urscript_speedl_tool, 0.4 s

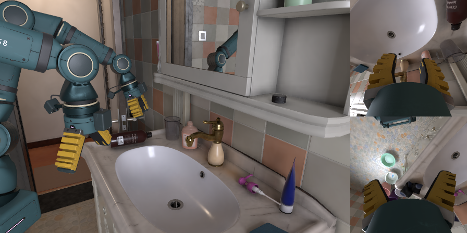R -185 240 456, 0 100 0, 26 0 97, 87. L -133 276 904, 36 93 -1, 17 -5 98, 49. Camera 481, 0 31 95, 100 0 0

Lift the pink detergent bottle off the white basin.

speedl(in_tool([0.000, 0.000, 0.000, 0.00, 0.00, 0.00]), a=5) # right
rq_move(1) # right
speedl(in_tool([-0.064, 0.132, 0.102, -0.10, -0.70, -0.16]), a=5) # left
rq_move(121) # left
